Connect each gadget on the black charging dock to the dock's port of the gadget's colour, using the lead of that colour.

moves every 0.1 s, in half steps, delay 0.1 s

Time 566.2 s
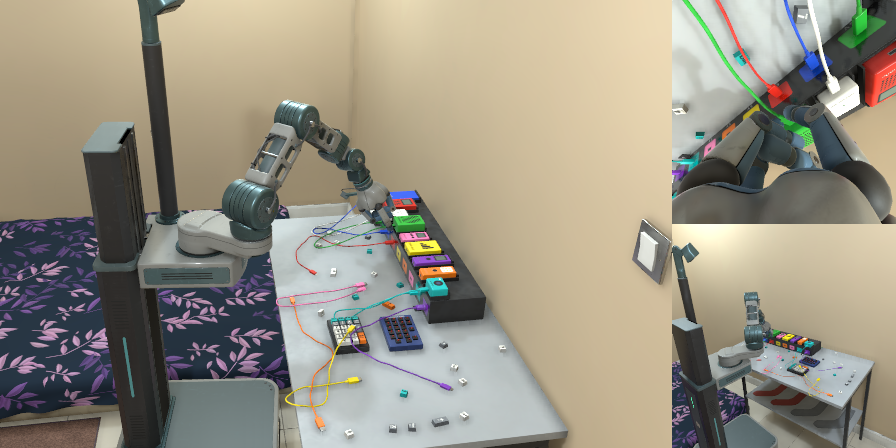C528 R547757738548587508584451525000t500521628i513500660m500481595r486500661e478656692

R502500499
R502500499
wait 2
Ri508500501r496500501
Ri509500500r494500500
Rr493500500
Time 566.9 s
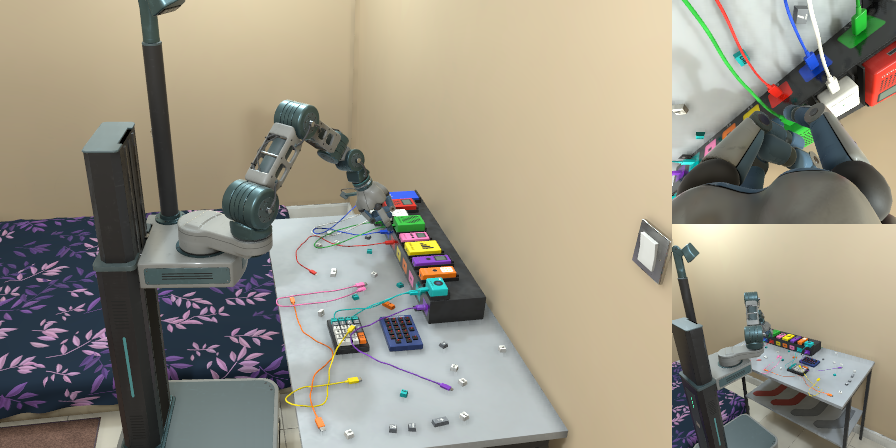C528 R547757738549587508584451524000t500521628i515500660m500481595r485500661e478655692

Ri506500500
Ri501500499r498500499
Ri499500499r500500498
Ri498500498
Rr500500498
hold
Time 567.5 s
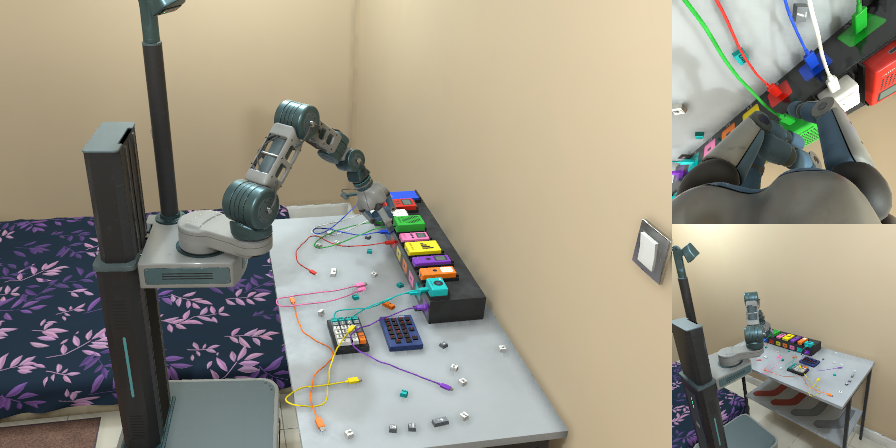C528 R547757738549587509584451524000t500521628i519500658m500481595r480500658e478655692

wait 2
R493502499504506498500
R486504498505510498500
R484504498507512497500
R488502499507510497500
R493502499
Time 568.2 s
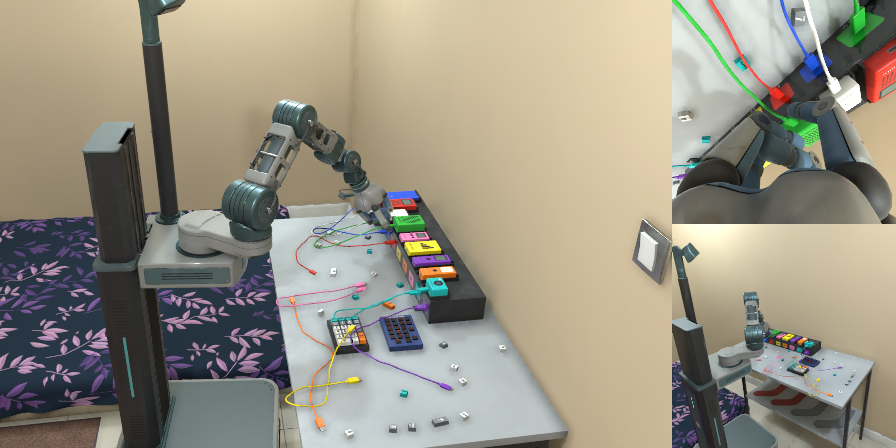C528 R544758738551586509584448516000t500521628i519500658m500481595r480500658e476655692

R497500499
hold
hold
Ri491500500r509500500
hold
Ri491500500r509500500
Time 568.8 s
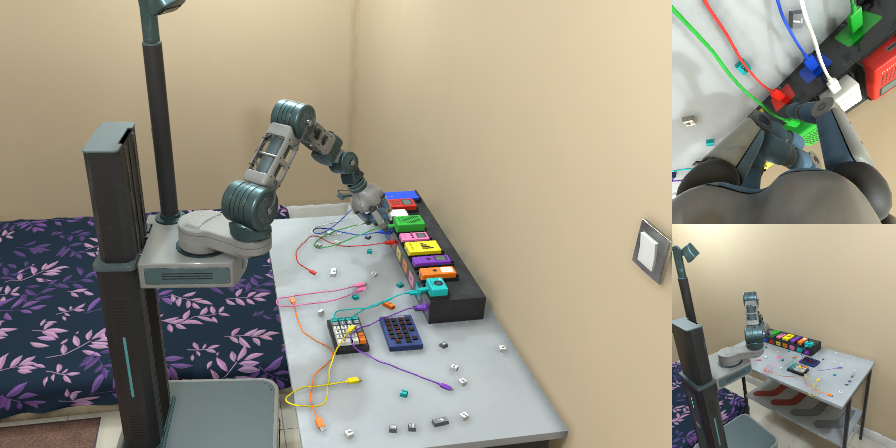C528 R544758737552585509584448515000t500521628i514500658m500481595r485500658e475655692

Ri495500499r505500499
hold
Rr503500499
Ri497500498r504500498
Ri496500498r506500498
Ri495500497r506500497
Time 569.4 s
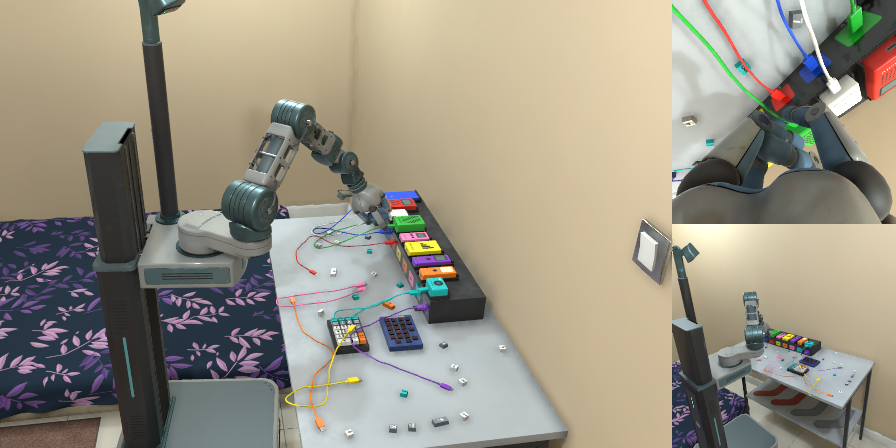C528 R544758737552585509584448515000t500521628i511500658m500481595r490500658e475655692

Ri494500497r507500496
Ri493500497
hold
hold
R503500501500502500500
